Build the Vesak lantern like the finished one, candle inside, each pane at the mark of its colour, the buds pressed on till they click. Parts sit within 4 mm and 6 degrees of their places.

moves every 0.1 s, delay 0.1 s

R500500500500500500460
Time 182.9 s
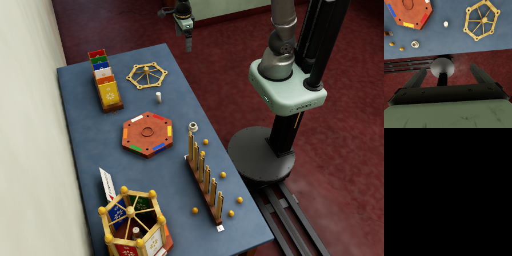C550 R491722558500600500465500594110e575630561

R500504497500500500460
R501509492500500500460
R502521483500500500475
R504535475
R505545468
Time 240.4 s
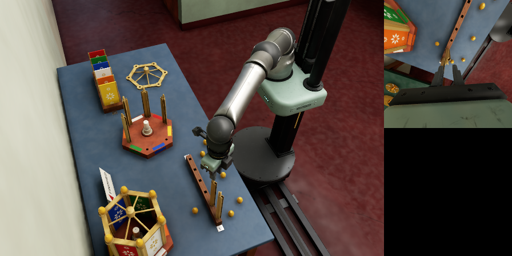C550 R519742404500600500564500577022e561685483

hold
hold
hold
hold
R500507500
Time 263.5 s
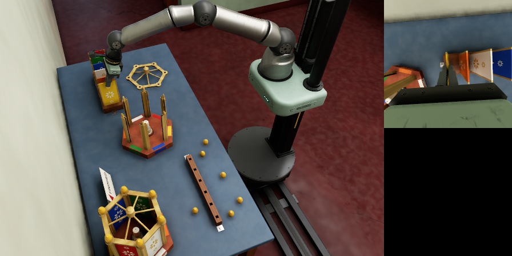C550 R405760537467594490464497593003e512682553

R506445495501491498500
R510443491502486497500
R517445486502482497500
R525448482501481497500
R532453477501479498500
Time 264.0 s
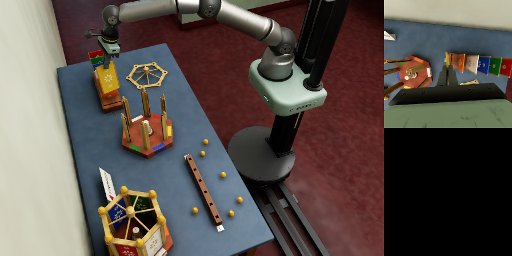C550 R410731533473595486446497584003e516674554

R538460473501477498500
R544467470500476497500
R547473469499476498500
R550479468499475498500
R552483468498474499500
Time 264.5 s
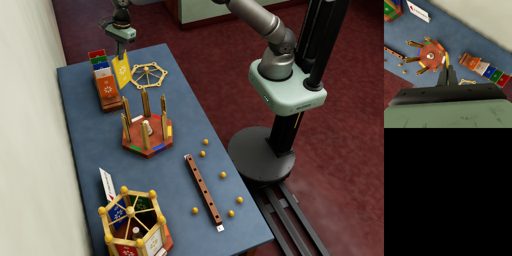C550 R432710518484596477415499553003e529657554

R552488468497475499500
R554492470497476499500
R551501471497478500500
R546509475497480500500
R532519483497486500500
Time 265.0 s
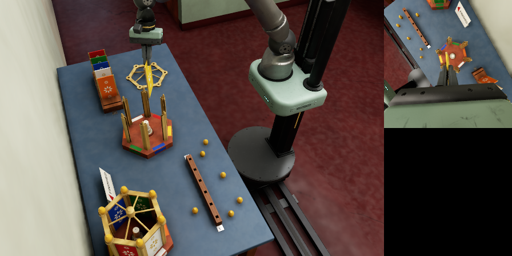C550 R461704500497595469400500508003e545644555

R518526491498492500500
R507523496
R502515499
R500508500
hold
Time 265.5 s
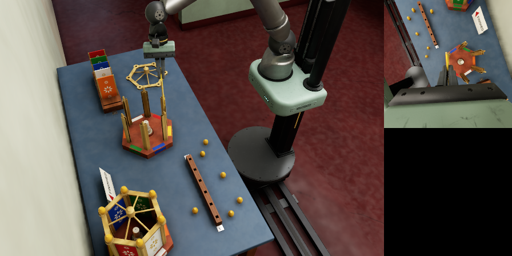C550 R471715495502594466400500494003e548642556

hold
R500500500
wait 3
R500502500
R500504500
R500505500
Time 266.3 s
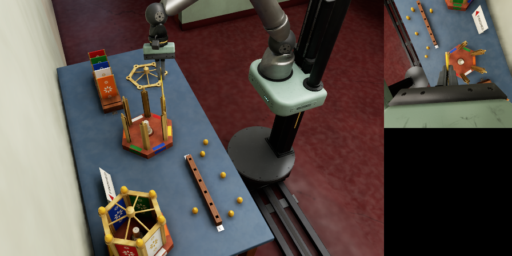C550 R471716495502594466400500494003e548642556

R500505500
R500505500
R500505500
R500505500
R500504500
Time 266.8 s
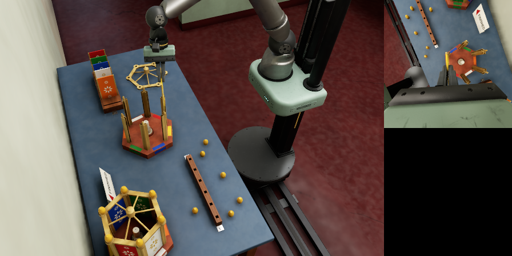C550 R471719495502594466400500494003e547642556

R500502500
hold
R500500500
hold
R500502500
R500509500
R500519500
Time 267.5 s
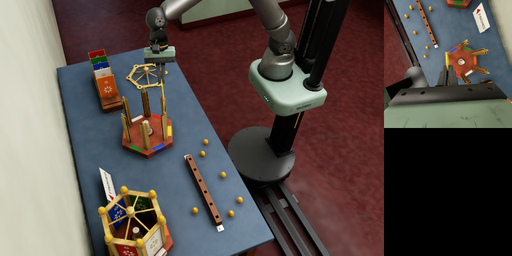C550 R471721495502594466400500494003e547643556

R499534500
R499546500
R500551500
R501549500
R500542500
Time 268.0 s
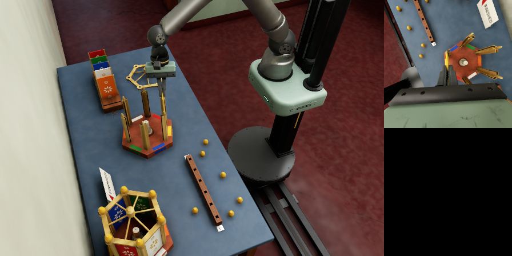C550 R471740495502594466400500494003e541647556

R500533500
R500523500
R500514500
R500507501
hold
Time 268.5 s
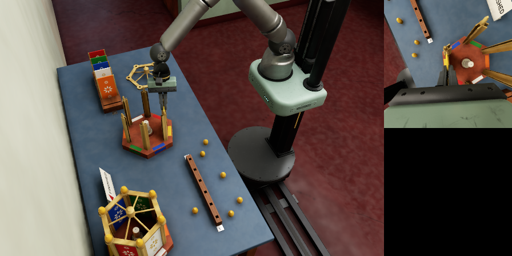C550 R471757495502594466400500494003e534652555

R500500500
hold
R500500500500500500513
R500500500
hold
hold
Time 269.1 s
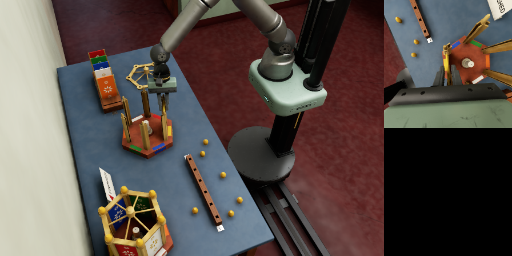C550 R471757495502594466400500494016e534652555

hold
hold
R500492500
R499483501
R495472504500503501500
R489466509501507501510
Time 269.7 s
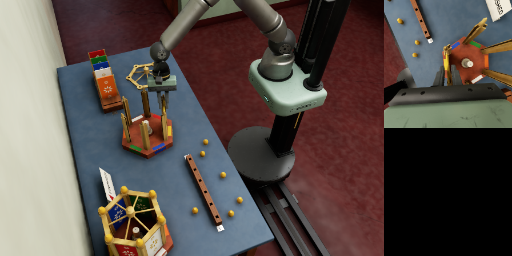C550 R471754495502594466400500494016e535651555

R476469520501514502500
R463478530501520503500
R455488537500525504500
R452497539499527506500
R451503541497529507500
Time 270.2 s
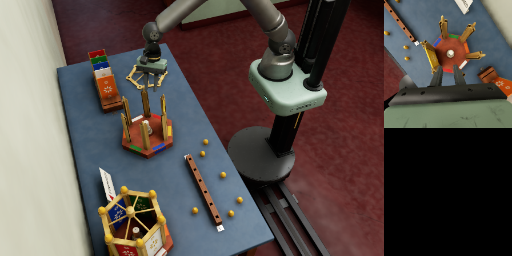C550 R455740508487594469403495524026e539648557

R452507542495531507500
R452510542494531507500
R453512542492530508500
R454514542491528508500
R456514542490525508500
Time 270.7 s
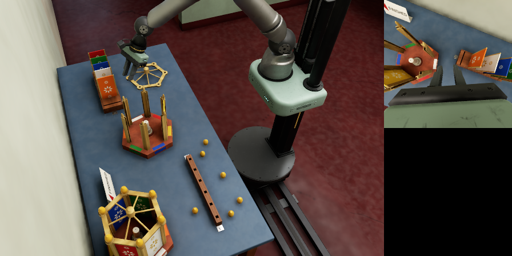C550 R426745534456587476438490578026e531655561

R462515536491521507500
R470514530492516505500
R480511519495509504500
R488508512498504502500
R495504505
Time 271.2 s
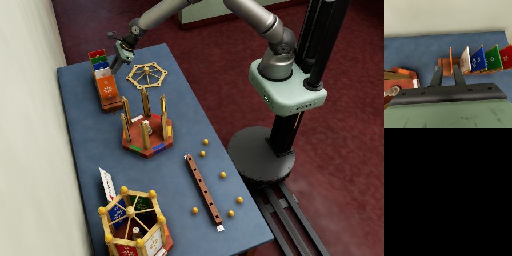C550 R410751550442579480463497593026e524662567

hold
hold
hold
hold
R496506498
R491513496
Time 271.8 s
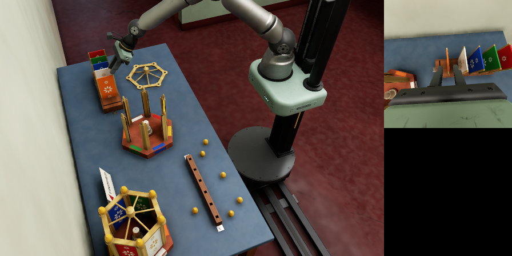C550 R409752551442579480465497593026e523664567

R487520495
R485521495
R487517496
R492511497
R497505499
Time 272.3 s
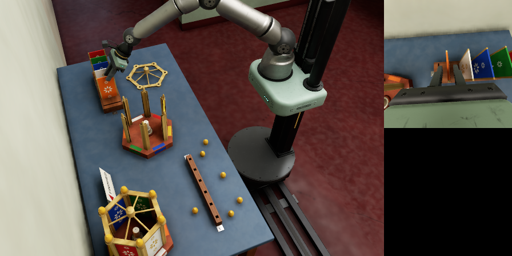C550 R402762548442579480464497593026e516674565

R499502499
hold
R500499500500500500474
hold
hold
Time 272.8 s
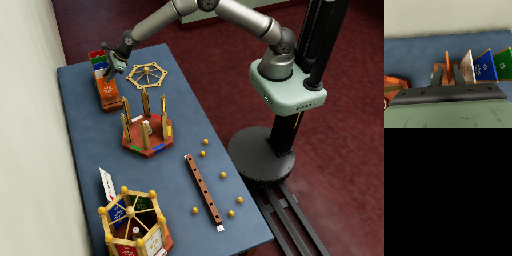C550 R401763548442579480464497593009e515674565

hold
hold
hold
R500492500
R500482500
R500465500
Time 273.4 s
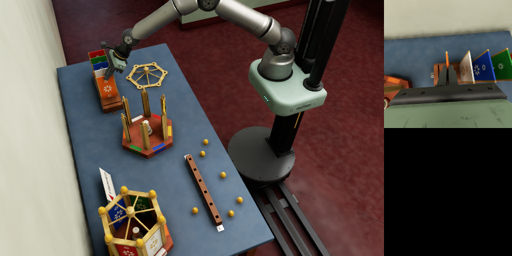C550 R401760548442579480464497593003e516674565

R500451500500499500500
R502443498502494498500
R505441493503487496500
R511443484504480494500
R518447475504474494500
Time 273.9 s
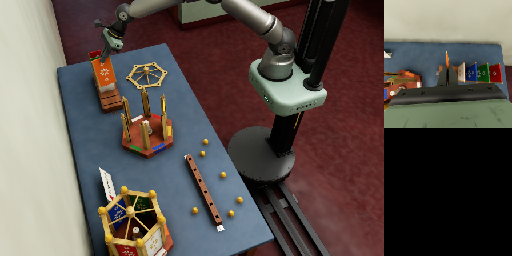C550 R403732546448582475452496587003e522665564

R523455463503469494500
R526463454501466495500
R527471447499465496500
R527477444497466498500
R527483441494468499500
